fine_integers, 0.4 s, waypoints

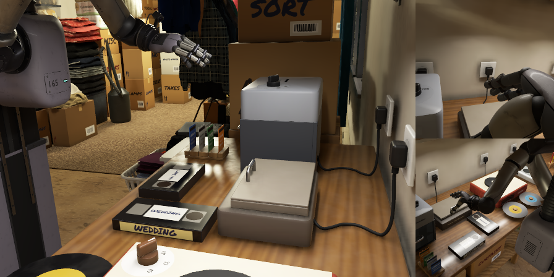R 448 110 299, 60 43 -67, 73 -64 24, 81, tips 13 -10 103, 18 89 104, 3 90 105, -11 90 102. Camera 772 -784 377, -31 91 -28, 95 31 -3
44779,11025,29857,-24584,-12726,-12206,8060,1251,-1032,10330,1776,8896,10428,329,8961,10529,-1056,8988,10219

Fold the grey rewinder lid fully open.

45280,9862,28666,-24705,-13595,-11673,6594,1252,88,10436,1775,7562,10539,329,7746,10527,-1056,7771,10220
